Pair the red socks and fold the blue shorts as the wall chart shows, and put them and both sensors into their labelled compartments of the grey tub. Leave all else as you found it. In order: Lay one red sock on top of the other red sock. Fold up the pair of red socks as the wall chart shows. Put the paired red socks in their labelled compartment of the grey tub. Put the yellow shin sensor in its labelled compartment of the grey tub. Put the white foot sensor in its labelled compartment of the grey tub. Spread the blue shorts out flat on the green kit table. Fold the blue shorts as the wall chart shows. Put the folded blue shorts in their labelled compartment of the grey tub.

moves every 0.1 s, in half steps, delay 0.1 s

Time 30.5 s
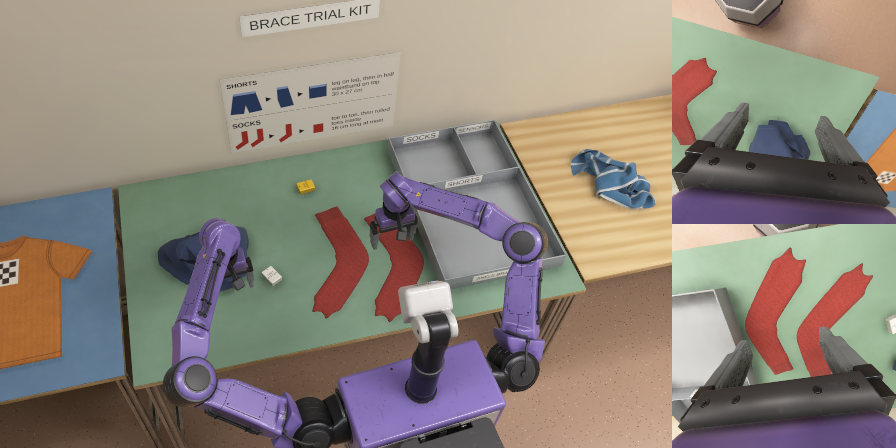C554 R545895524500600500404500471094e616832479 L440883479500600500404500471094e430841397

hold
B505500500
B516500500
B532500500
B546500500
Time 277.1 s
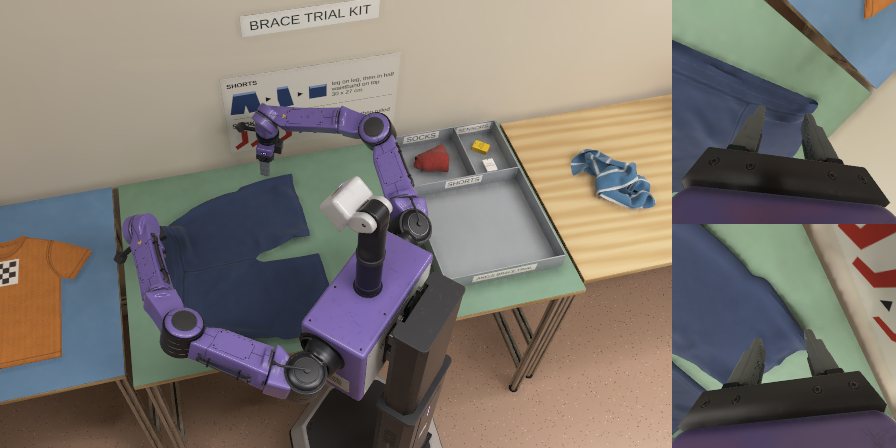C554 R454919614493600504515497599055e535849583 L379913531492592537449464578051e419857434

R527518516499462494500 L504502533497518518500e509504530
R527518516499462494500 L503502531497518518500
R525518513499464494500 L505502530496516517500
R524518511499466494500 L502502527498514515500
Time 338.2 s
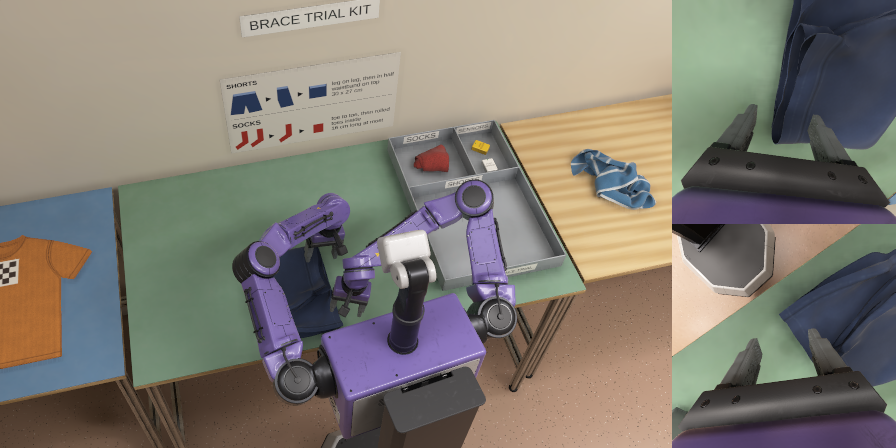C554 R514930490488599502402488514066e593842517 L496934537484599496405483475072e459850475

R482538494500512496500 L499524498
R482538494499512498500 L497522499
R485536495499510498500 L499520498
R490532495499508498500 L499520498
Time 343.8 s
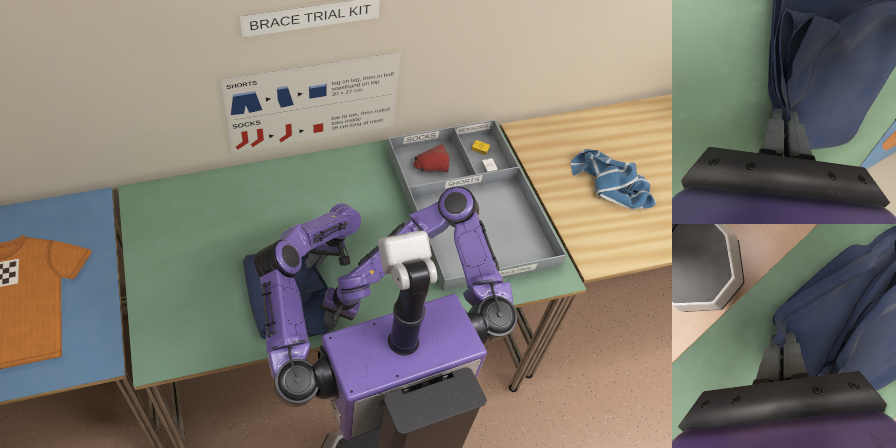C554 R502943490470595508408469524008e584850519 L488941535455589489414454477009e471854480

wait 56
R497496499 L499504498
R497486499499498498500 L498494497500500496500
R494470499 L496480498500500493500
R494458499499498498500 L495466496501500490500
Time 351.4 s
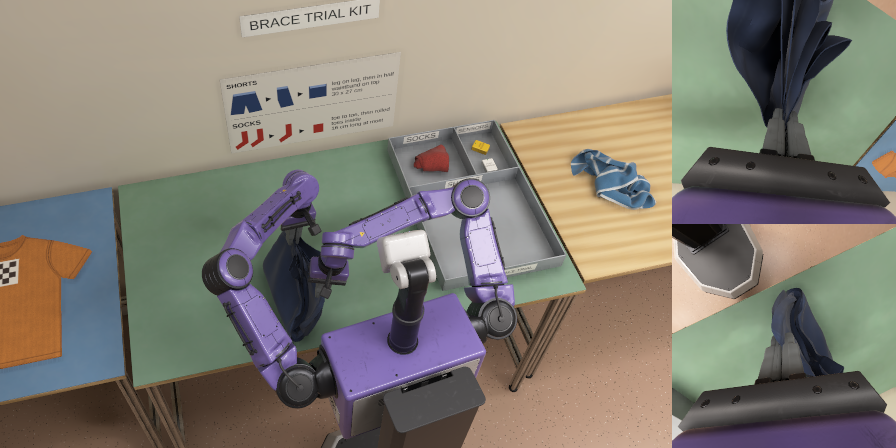C554 R496898485480598499402480496005e586833512 L476898527487599494409486462007e446831457

R511440484501464497500 L473440465504474488500e466482446
R511442484501464497500 L474442462504470488500e468482445
R512446485501462497500 L475446459505470490500e471480442
R515450486499462498500 L475450459506468491500e472482440
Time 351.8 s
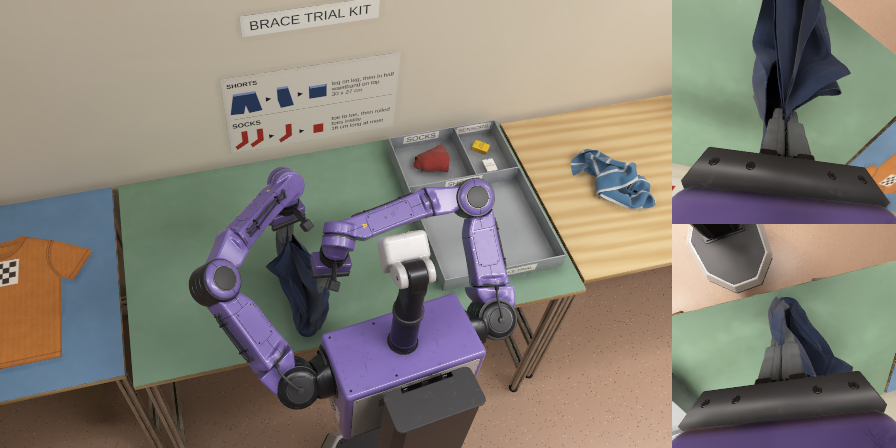C554 R498888482482598496404481477005e588830510 L472888521495600496414494449007e440828448

R514456489499464498500 L476456458506468491500
R513460490499464498500 L476460458505468492500
R510466494501466497500 L478466457505468492500
R508470495501464497500 L477470455506468494500
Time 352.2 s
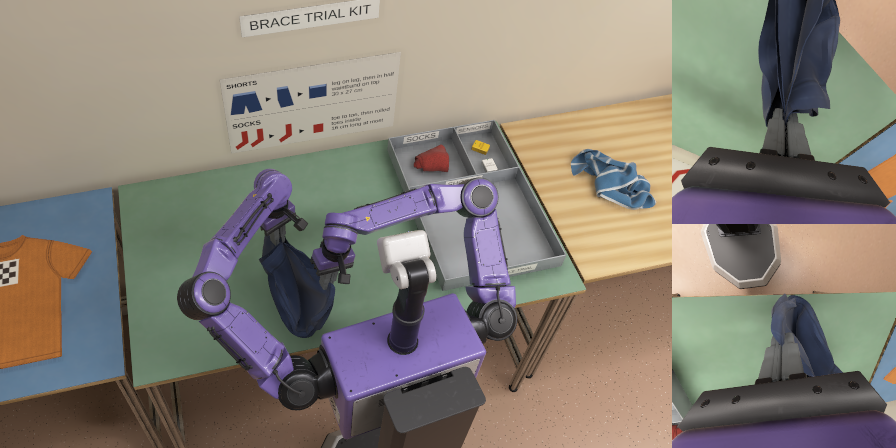C554 R500881481484598492411482458005e589829509 L468881514501600499425500434007e435825438

R508474497501464497500 L479472454507466493500
R510474496501462497500 L477474451508466495500
R509476499502464499500 L478474450508464495500
R509476499503464498500 L477476448507464496500e475508433
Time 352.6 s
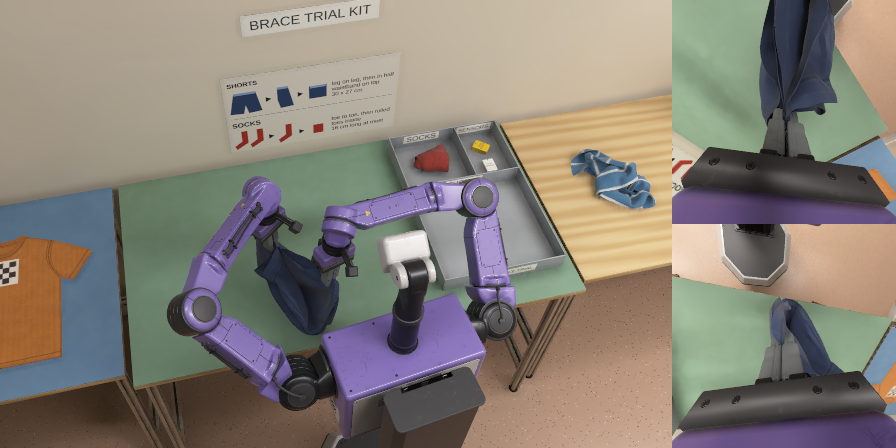C554 R502877480487599489421483441005e589828508 L464877507504600504438506421007e432824428

R509478499503464498500 L480476449507464496500e471518438
R508480497503466498500 L481480451507466496500e466530446
R506484499502470499500 L483482454507468496500e468534452
R506486499502472499500 L485486460505470497500e470538460
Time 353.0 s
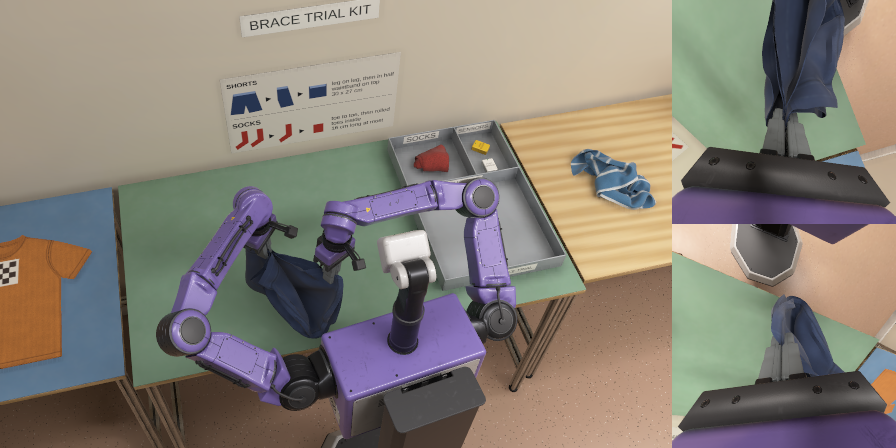C554 R503873480490599489434485426005e589826507 L461873499505599509455511411007e427826417

R506490501501478497500 L489488467503476498500e475532468
R506492501501482497500 L491492475503480498500e481528477
L495494484
R502498499500494500500
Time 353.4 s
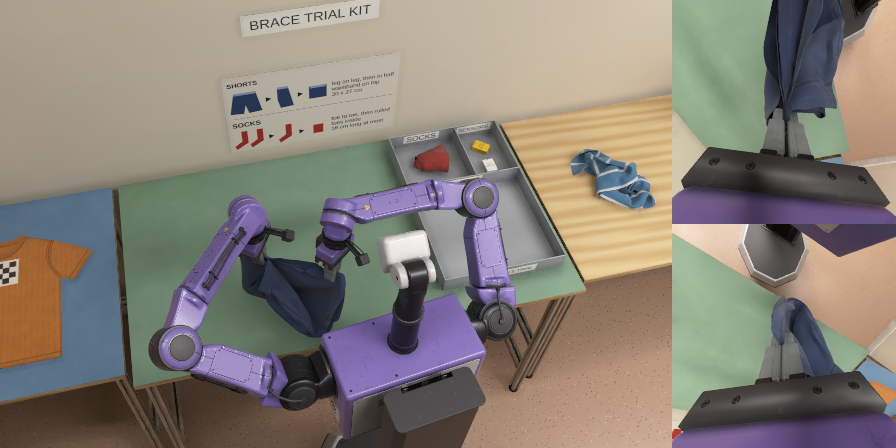C554 R504871480493599488443486419005e589826507 L459872493506599513468514406007e422832411

L500498496
R502500499
hold
hold
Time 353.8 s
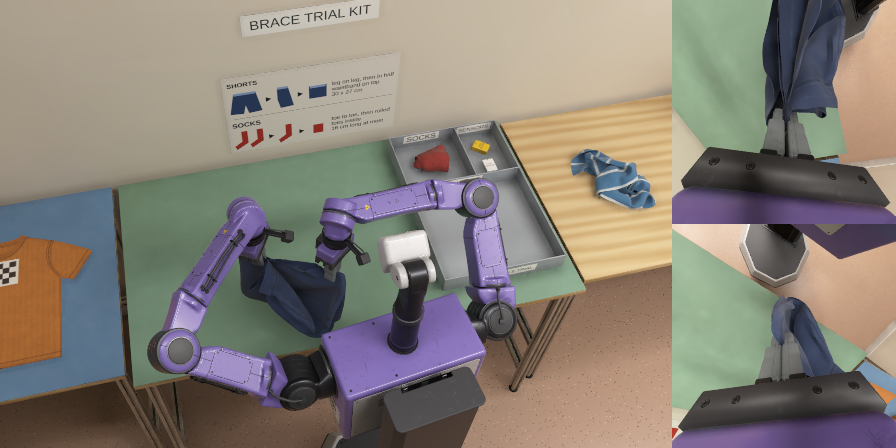C554 R504871480493599488445486418005e589826507 L458871493506599513469514406007e422833410

hold
hold
hold
hold
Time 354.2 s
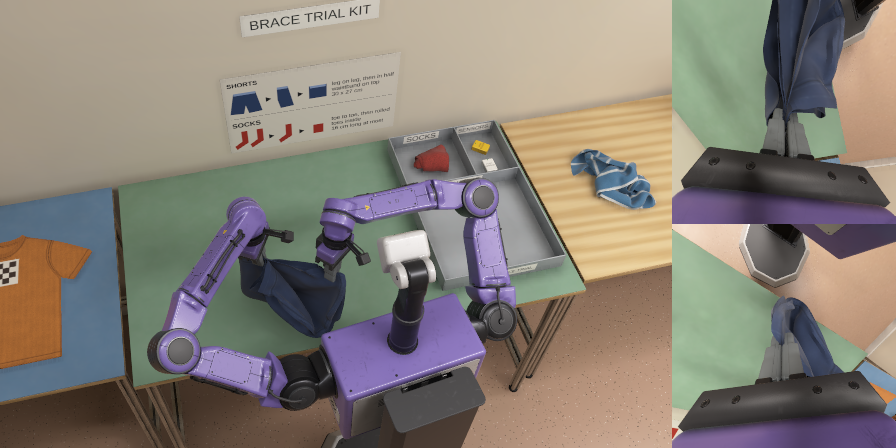C554 R504871480493599488445486418005e589826507 L458871493506599513469514406007e422833410

hold
hold
hold
hold
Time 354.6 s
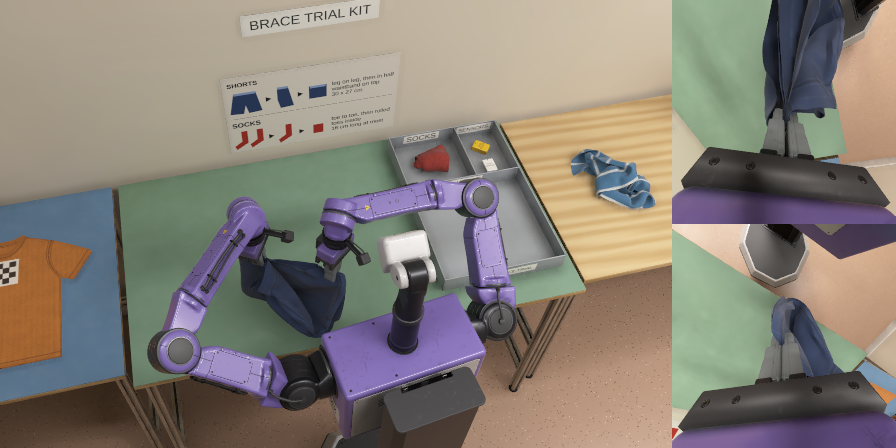C554 R504871480493599488445486418005e589826507 L458871493506599513469514406007e422833410

hold
hold
hold
hold
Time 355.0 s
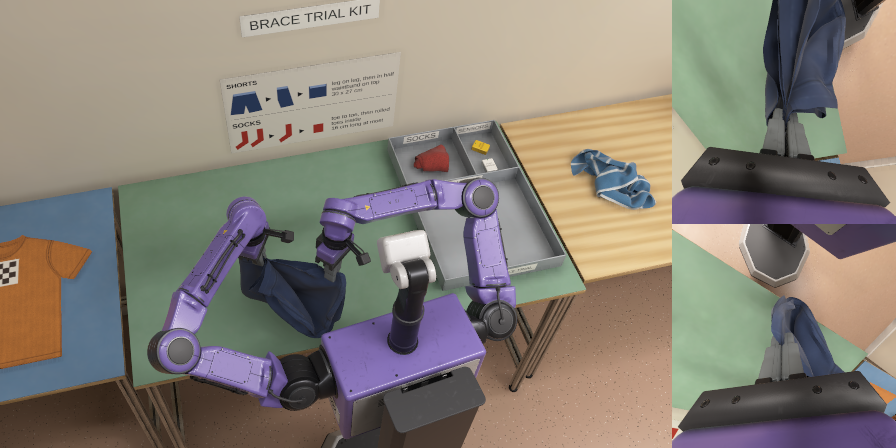C554 R504871480493599488445486418005e589826507 L458871493506599513469514406007e422833410

hold
hold
hold
hold
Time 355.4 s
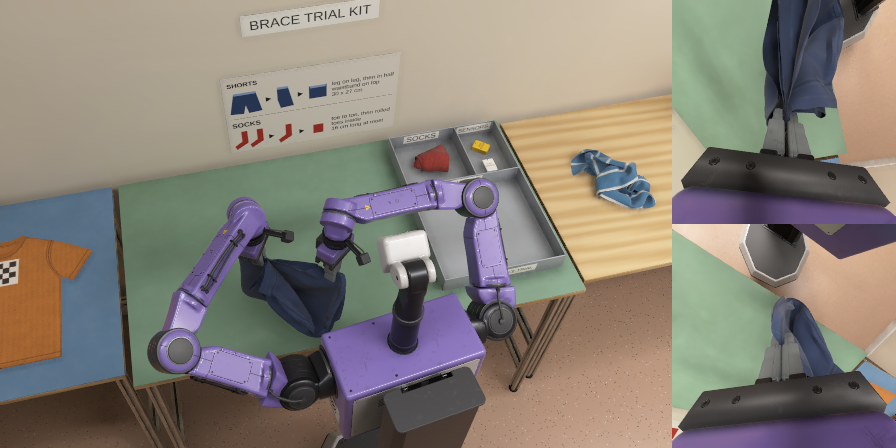C554 R504871480493599488445486418005e589826507 L458871493506599513469514406007e422833410

hold
hold
hold
hold
hold
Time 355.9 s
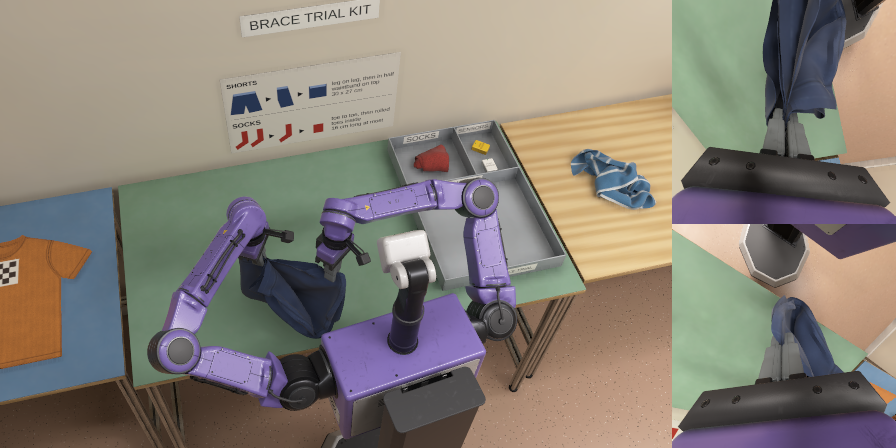C554 R504871480493599488445486418005e589826507 L458871493506599513469514406007e422833410

hold
hold
hold
hold
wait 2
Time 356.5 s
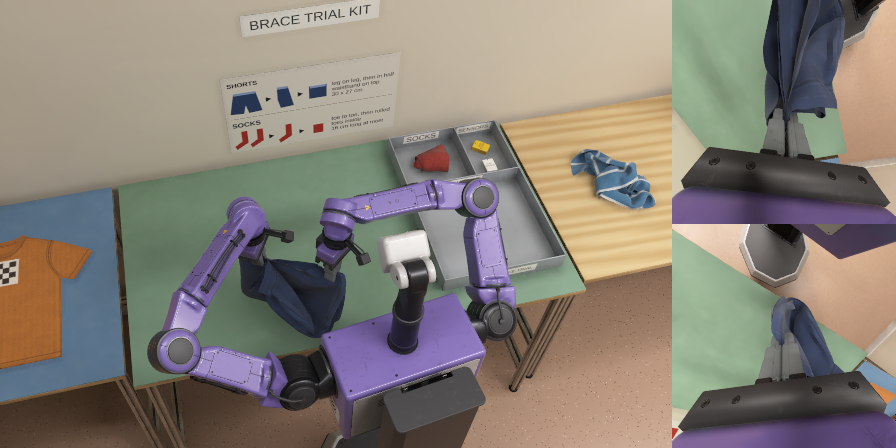C554 R504871480493599488445486418005e589826507 L458871493506599513469514406007e422833410

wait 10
B500500495
B500500486
B500500473
L504498502 B500500462
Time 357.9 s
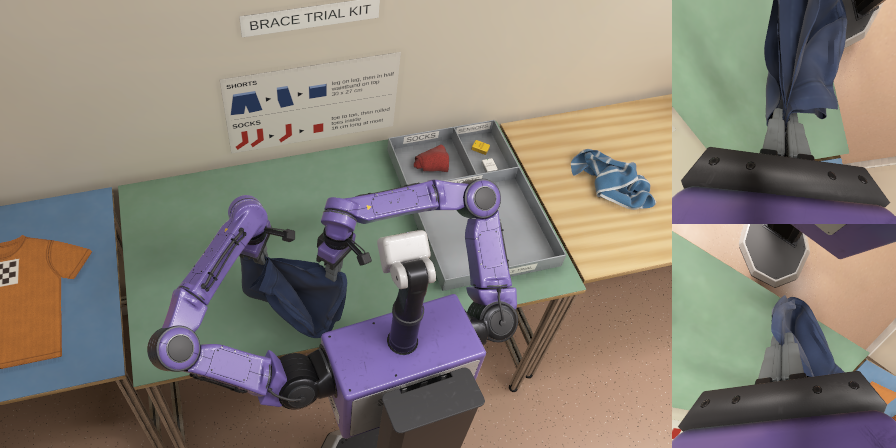C554 R505871481492599488443486419005e590826506 L460871494506599513467514407007e422833412

B500500453
B500500444
R503500501 L501498502 B500500436
B500500429
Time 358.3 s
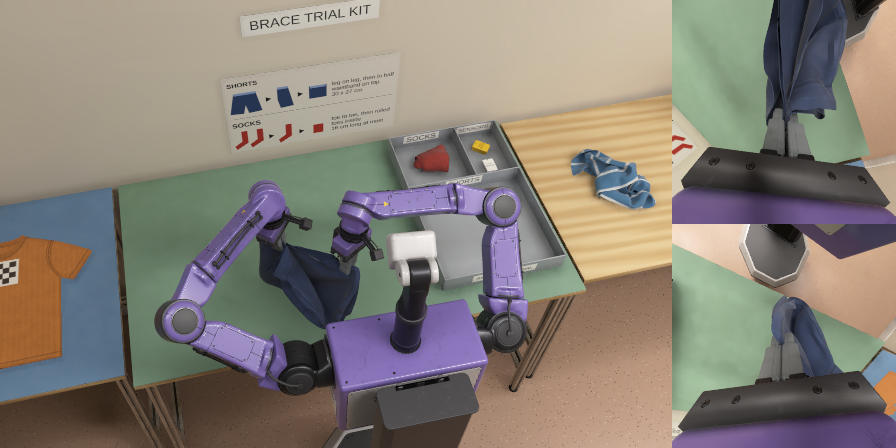C554 R515871486491599489432486428005e601826500 L472871506508599512455514412007e423833428

L503498501 B500500424
B500500419
B500500416
R502498499 L502498499 B500500414
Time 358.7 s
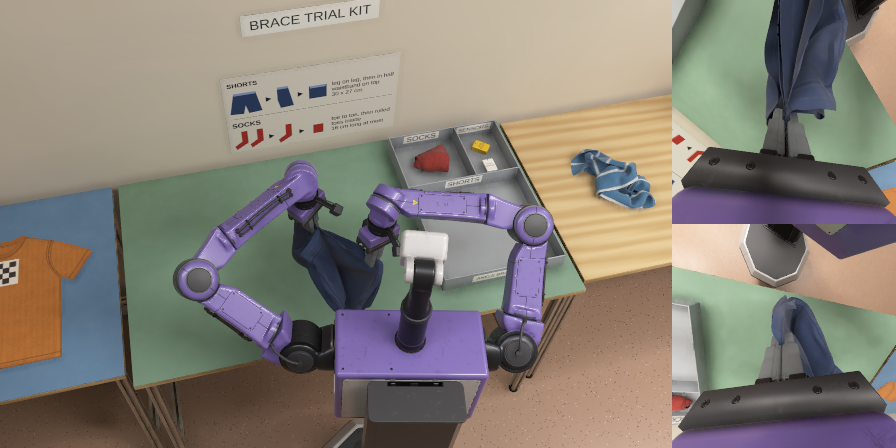C554 R531872492489599492418486444005e618826487 L494871520510599510437514424007e428833454

R502498499500502500500 B500500414
B500500415
B500500417
B500500421
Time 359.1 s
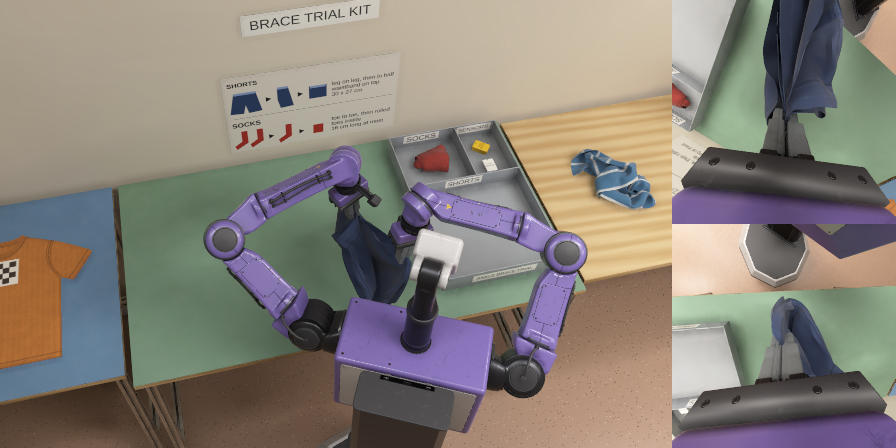C554 R550871493487599495407486466005e634826468 L521871530512599507420514441007e441832481

B500500427
B500500435
B500500443
L497500499 B500500451
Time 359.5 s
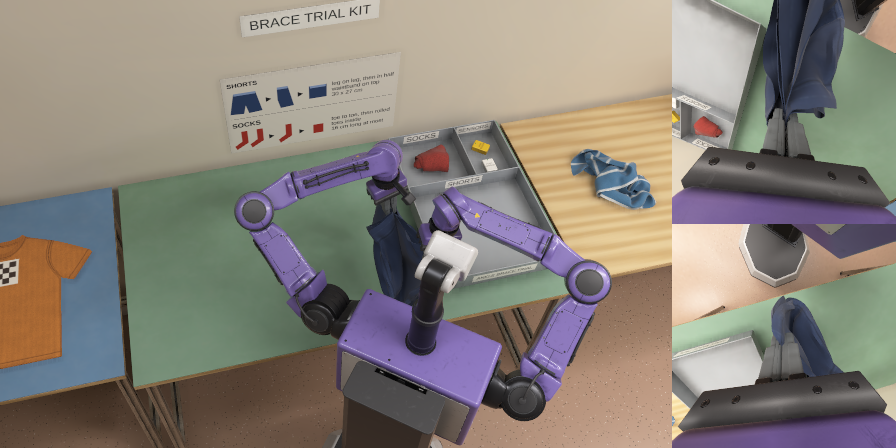C554 R566871491486599498402486485005e643826449 L545871533513599505410514458007e458832502

B500500461
B500500471
R497500499 L497498499 B500500482
B501500492
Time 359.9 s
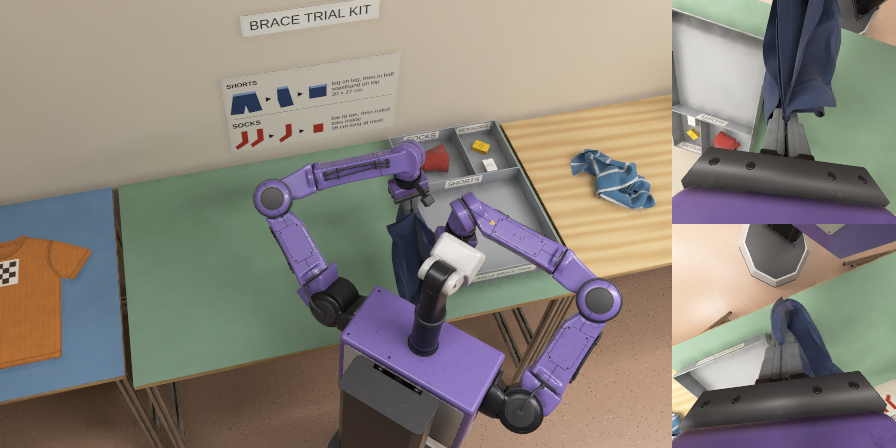C554 R574871489486599499401486495005e646826437 L557872532513599503406514468007e468833512

L496498500 B509500499
B522500501
R502500503 B537500501
B550500501
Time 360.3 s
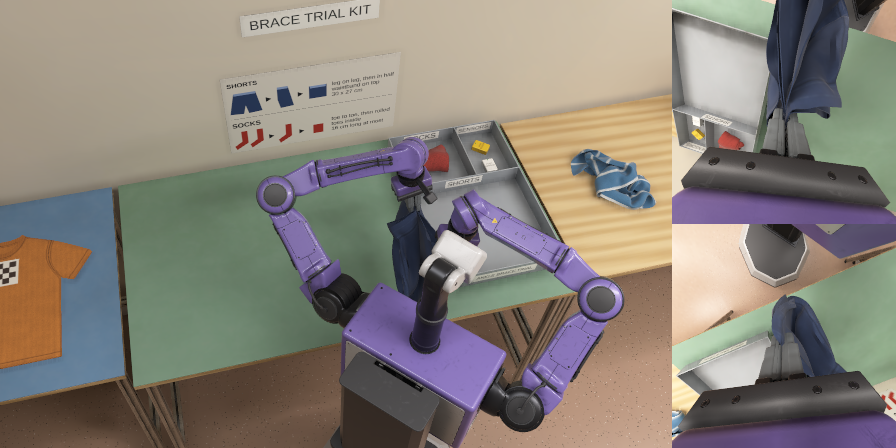C554 R576871492486599500401486496005e649826439 L559871536514599504406515469007e471833516

B559500501
B564500500
B565500500
B562500500
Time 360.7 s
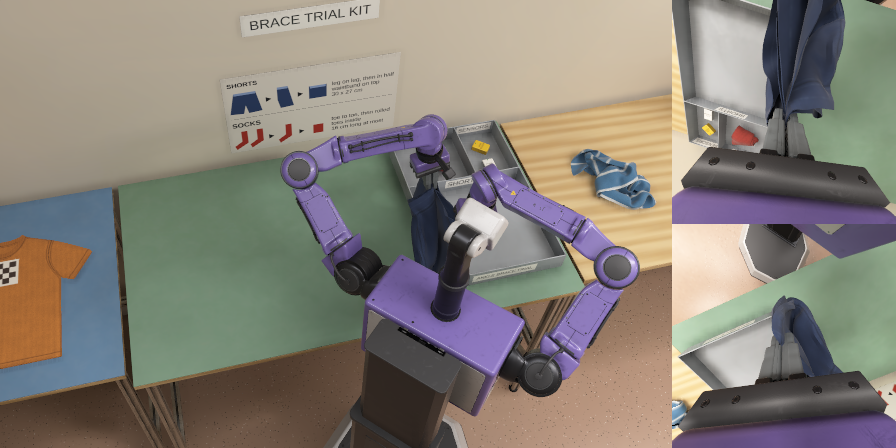C554 R591872513486599499401486496005e661826457 L574872557514599503406514468007e484833534

B554500500
B543500500
B530500500
B515500500
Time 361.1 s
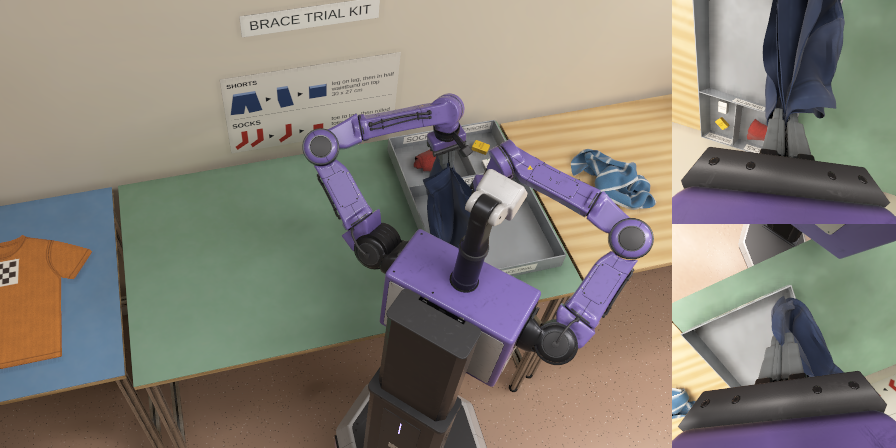C554 R603872531486599499401486496005e673826476 L586872575513599503406514468007e496833553

hold
hold
hold
hold
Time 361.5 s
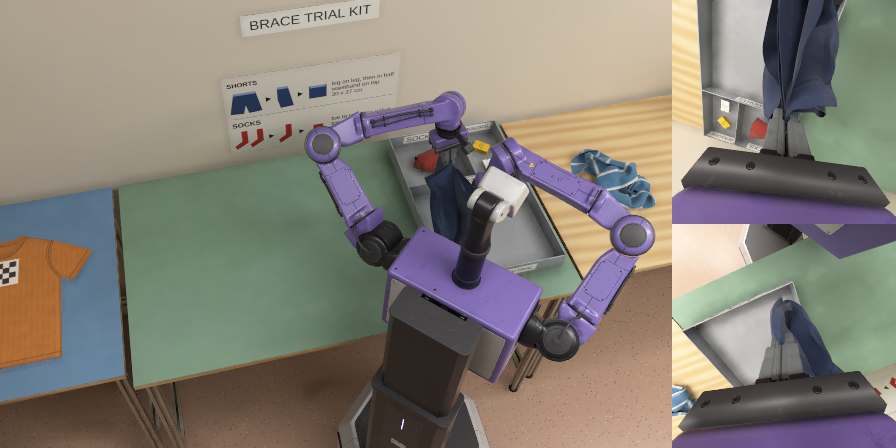C554 R603871531486599499401486496005e676826479 L586871575514599503406514468007e498833556

hold
hold
hold
hold
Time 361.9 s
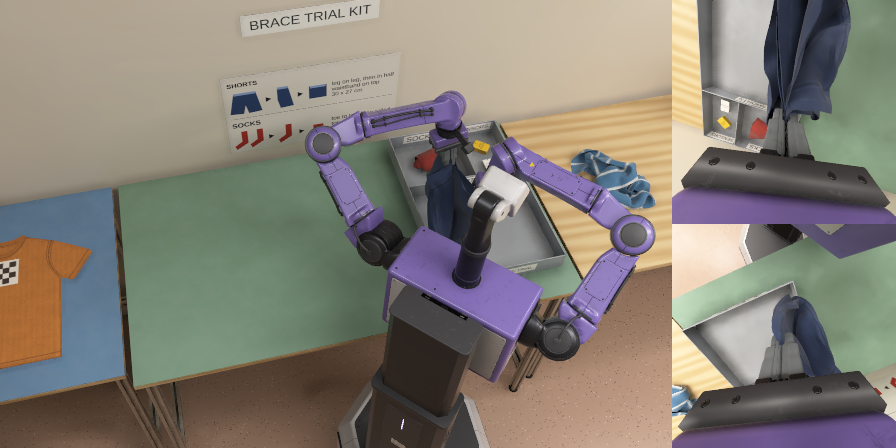C554 R603872532486599499401486496005e676826479 L586872576514599503406514468007e498833556

hold
R500510500 L501508502
R501520502 L501518502501500502500e499514510
R501534502 L501530502499500503500e502522518
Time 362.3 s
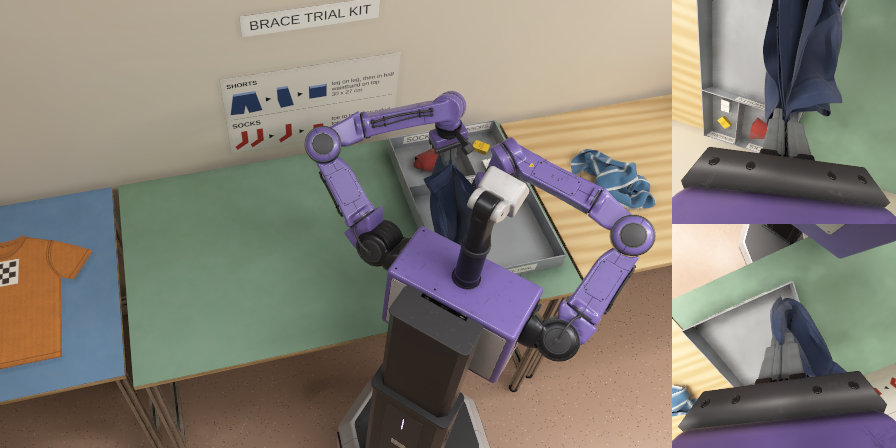C554 R603872532486599499401486496005e676826479 L586872576514599503406514468007e498833556

R501542502500502500500 L501538502500500504500e504522518
R502550503 L504544502499500506500
R504552502 L504548502499500506500
R504552502500502500500 L506548501499500506500
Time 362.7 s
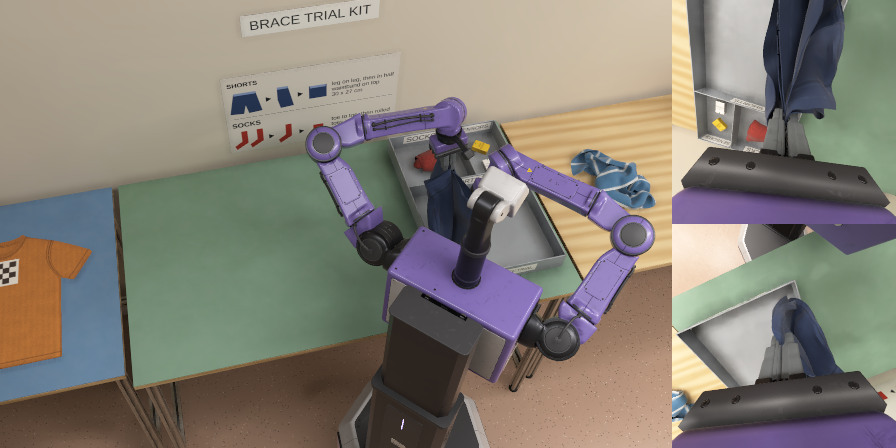C554 R603879532486599499401486497005e677828481 L587878576511599503406512468007e499836558

R506550501500504500500 L507546503500500507500
R507546503 L509544504500500507500
R512542504499506503500 L513540506498500508500
R520540506499508503500 L518540506498500508500
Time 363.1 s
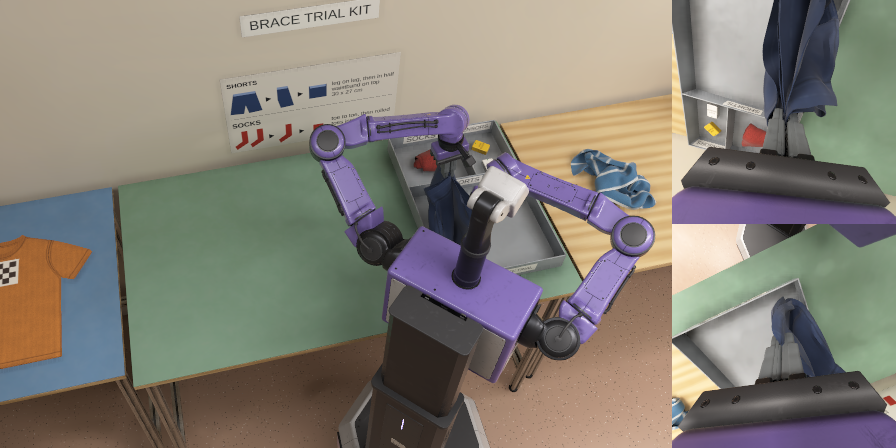C554 R604887533486599499401486498005e679832482 L588886577507600502406508468007e501836560

R526538507500510504500 L523538507496502509500
R529538508500510504500 L529536508496502509500
R530534510500510504500 L532534510496500509500
R532534510500508504500 L532532510497500511500
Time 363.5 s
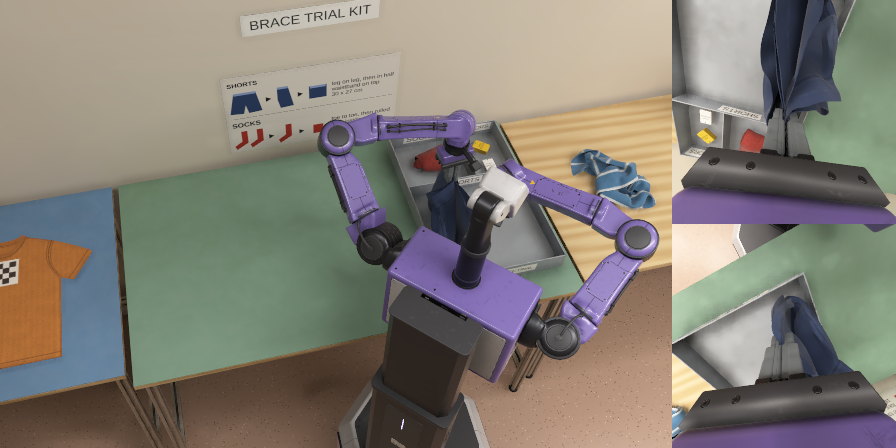C554 R608894534484599500401484503005e682835482 L592892578502600500405502468007e507835562

R535532511500508504500 L533532512497500511500
R538532512500508504500 L536530513497500511500
R541530512500508504500 L539530513496500509500
R542528514500508504500 L542530514496500509500
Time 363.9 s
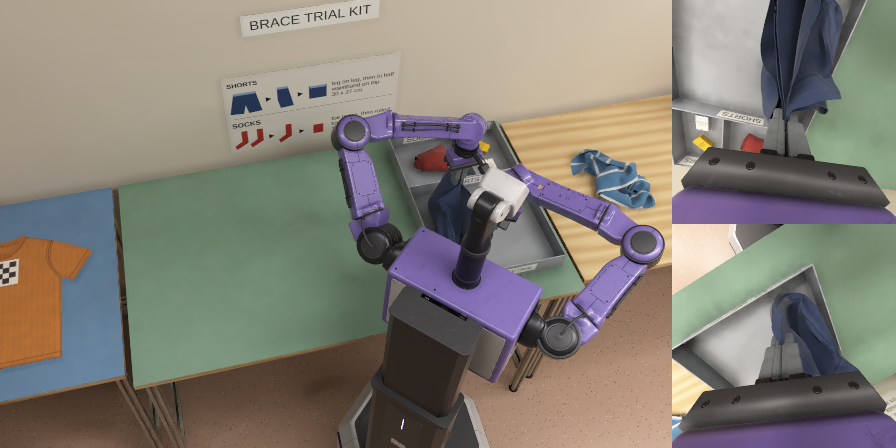C554 R614899536481598501402481507005e686839480 L597898580496600498405496468007e516833565

R542528514500508504500 L543528513496500509500
R543530516500508504500 L543528513499500510500
R544530515500508504500 L544530515499500510500
R544532515500508504500 L544532515498500508500e567514513
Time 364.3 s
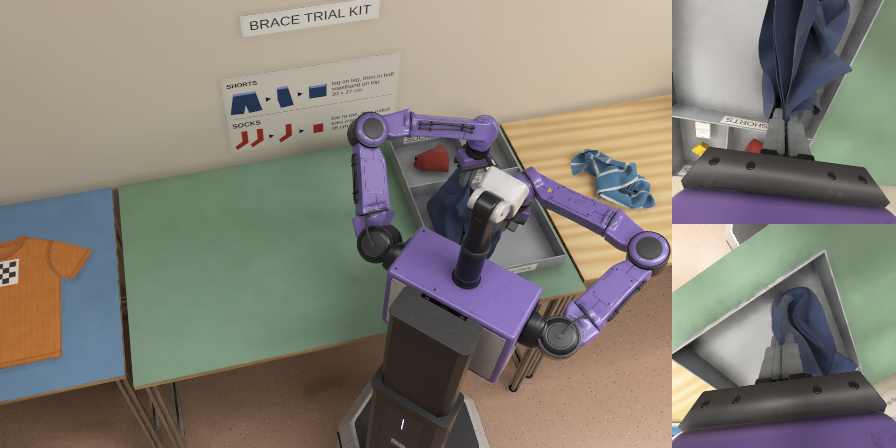C554 R621904539479598502403479511005e691843478 L604903582490599496406490468007e527832567

R544532515500508504500 L544532515496502509500e567520513
R544534515501508506500 L544532515496502509500
R544534515501508506500 L544534515496500509500
R544536515501506506500 L544534515498500508500
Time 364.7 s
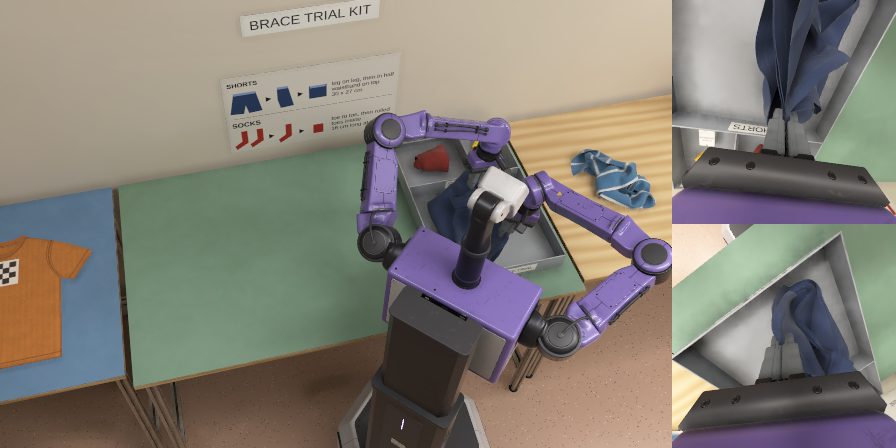C554 R628909541476597504404476516005e694847475 L611908585485599495406484469007e539835569

R544536515501506506500 L543536513498500508500
R543538513501506506500 L542536514498500508500
R542538514501506506500 L542538514498500508500
R542538514501506506500 L542538514498500508500
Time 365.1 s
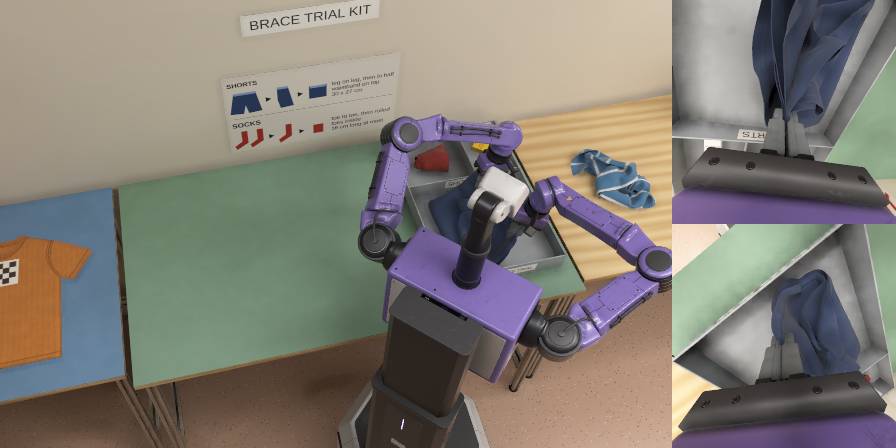C554 R635915544473596505406472518005e698851473 L618914587480598493407479469007e550838569

R542540514501506506500 L542540514498500508500
R543542513501506506500 L542542514497500507500e562546497
R541542512501506506500 L542542514497500507500e561550495
R536542513501504506500 L536542513497500507500
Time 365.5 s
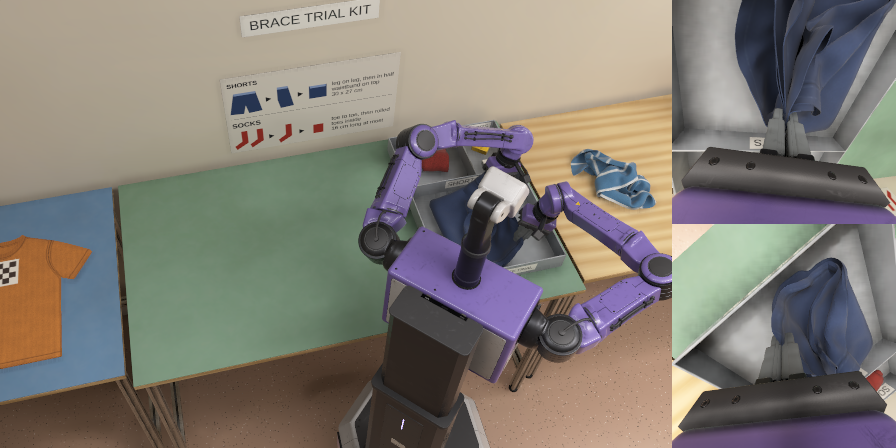C554 R642922546469595507407469521005e700856471 L625921590476597491409474469007e561844568

R531540512501504506500 L531540509498500508500
R524540509 L523538507
R520536506500504504500 L519536504499502506500
R517536504 L515536505499502506500
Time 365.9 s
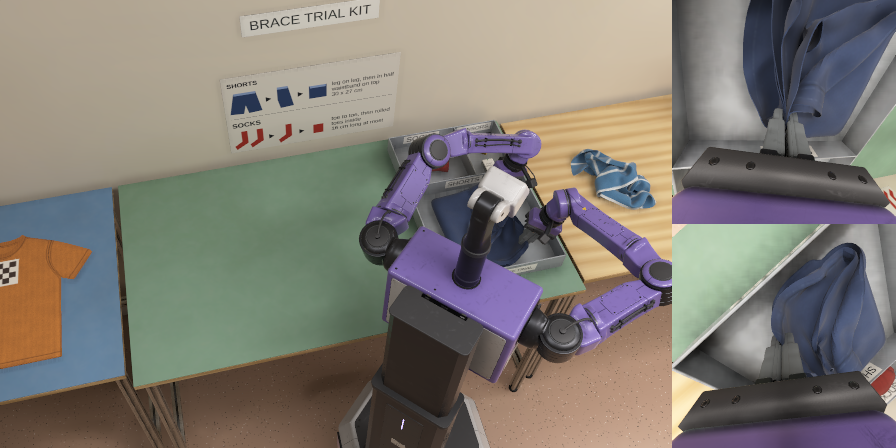C554 R647929548467594508409466523005e702860469 L630927591472595490410470469007e570852567

R512534504502502503500 L512534504499500506500
R511532503502502503500 L511532503499500506500
R508530502502502503500 L508530502499500506500
R507524500 L507524503
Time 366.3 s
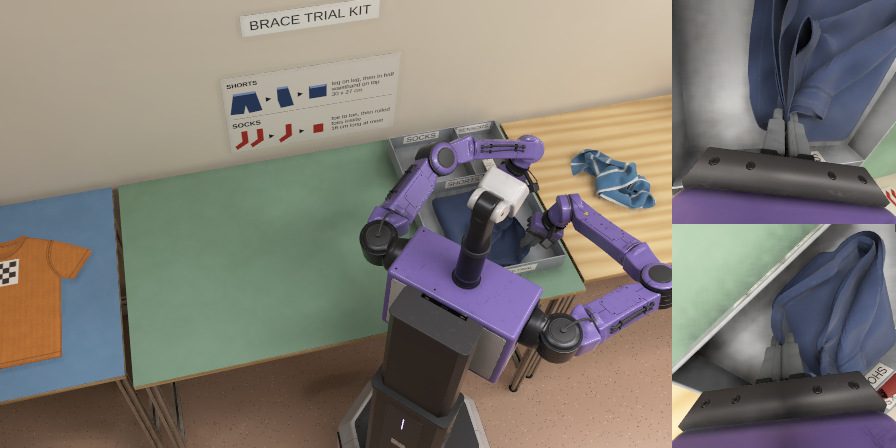C554 R649934548465593509410464523005e702864469 L632933592469594489410467470007e575857565

R503518501 L506520501
R503510501
hold
R500502500
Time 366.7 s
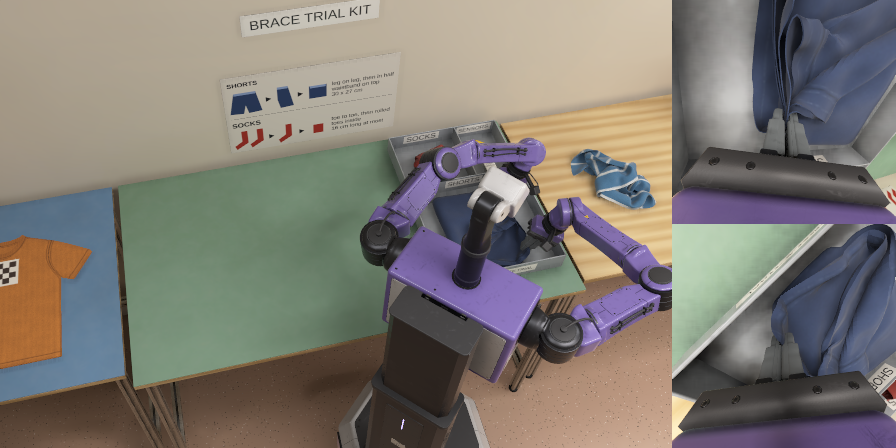C554 R650937548464593509410463524005e703865469 L633936592468594489411466470007e578861564

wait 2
R497502499499502503500 L498502501498500504500
R497506499500504504500 L497504499499500506500
R497508499501506506500 L497506499497500507500
R499508498500506504510 L499506498499500506510
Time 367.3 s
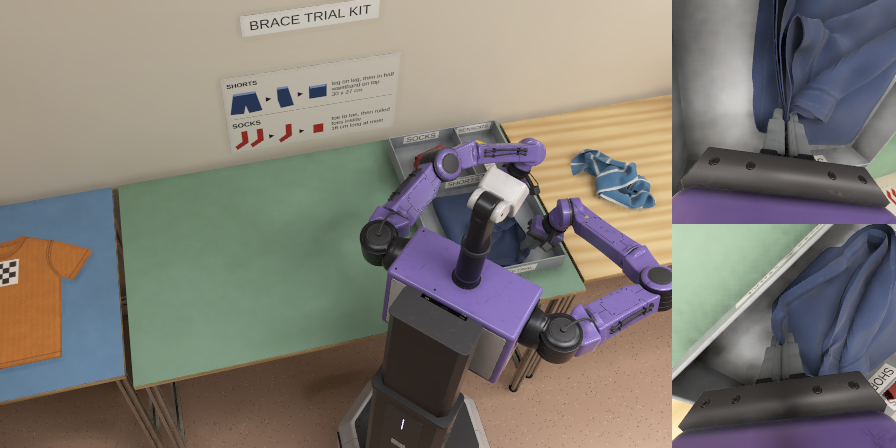C554 R650937548464593510411462524005e703866469 L633936592467594489411465470007e579862564

R499504498501504502504
R499500498501502502508 L500502500499500503509
R501498497 L501498502
R503494498500502500512 L503494501500500500509
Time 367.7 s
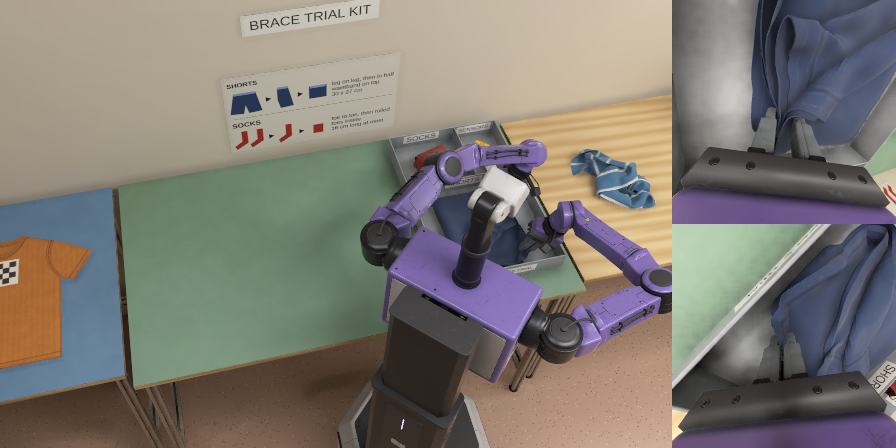C554 R650939548462592511412461526020e703867468 L633937592465593488412463470024e580863563

L503494501
R504492500 L503492501500500500500
R506490499 L506490501
R509484499500500500503 L510486501500500500504
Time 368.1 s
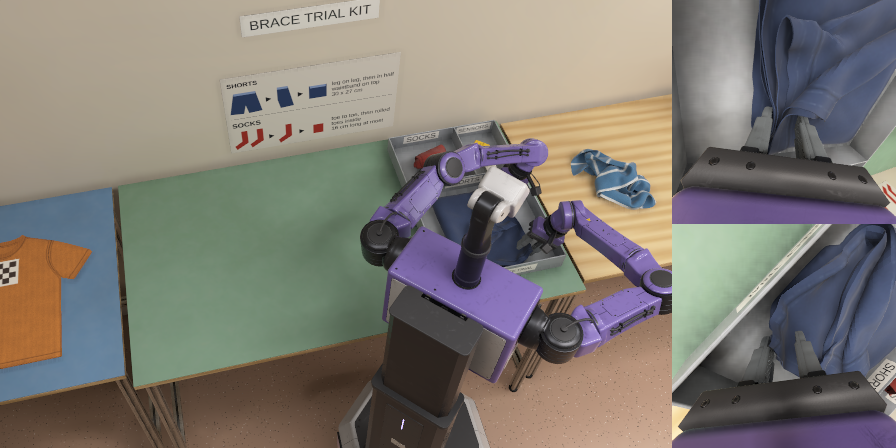C554 R650938548462592511412461527032e704867467 L634936592464593488412462470034e581863562

R514480496500502500500 L515482502501500497500
R517476497 L520476502
R520470495499504498500 L524472504501500494500
R521466496499506498500 L525468503503500493500
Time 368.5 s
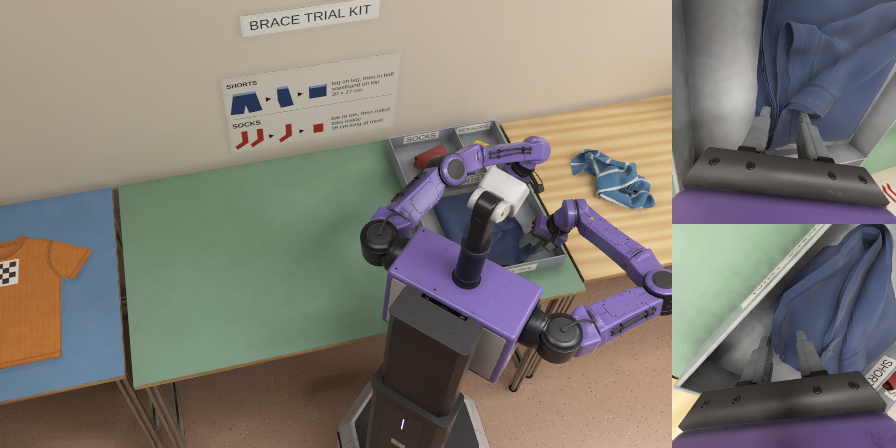C554 R652935547462592512412461528035e704865465 L636934593465593488412463470038e582864561

R523462495500506496500 L524466504503500493500
R520462495498506497503 L523466502503500493503
R519462493500506496500 L520466502502500492500
R515464493498506497500 L516466499502500492500
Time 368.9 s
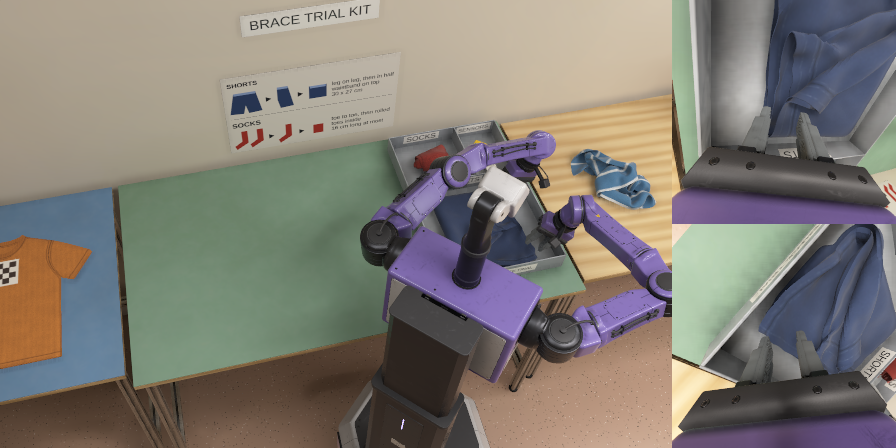C554 R656929547464593512413462531038e705862463 L640928593468594489411467470039e585863559

R512464493498506497500 L511466498504500491500e483472511
R510462494497506495503 L507464496504500491500
R507460493497506495500 L504462495505500490500
R507456493497506492500 L503460493504500488503
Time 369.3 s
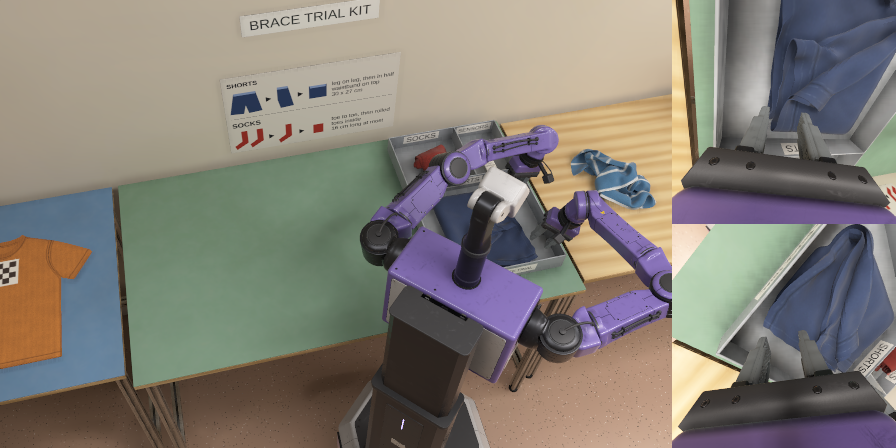C554 R658923546466593513413464534041e705859461 L642923593473596491409471469041e583859560

R507456493497506492500 L503460493504500488500
R507456493496506490503 L503462493503500486500
R507460493495506492500 L503464493504500488500
R506464494496504493500 L503466493503500489500
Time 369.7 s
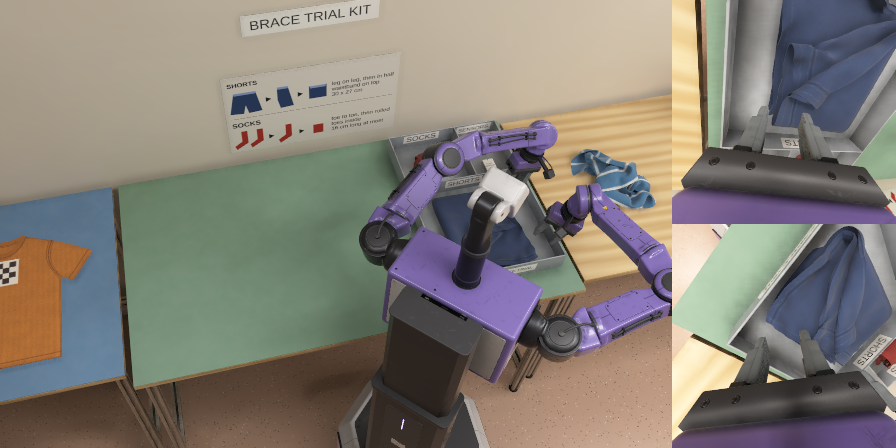C554 R659916545471595512413469538044e705855460 L643917592479598493407478469044e578852562

R504468495496504493500 L501472494504500491500
R502476496 L502478496502500492500
R502484499 L501486497
hold
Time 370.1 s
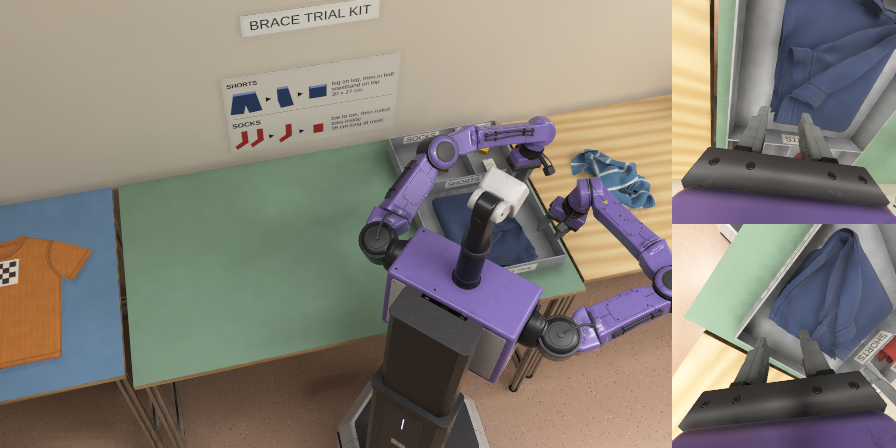C554 R660911544475596511413473540044e704852459 L643912591485599495406485468044e574847562

hold
hold
R502494496501502497504 L494500499501502497503
R504490491501504497507 L486500497500506493504e466490517
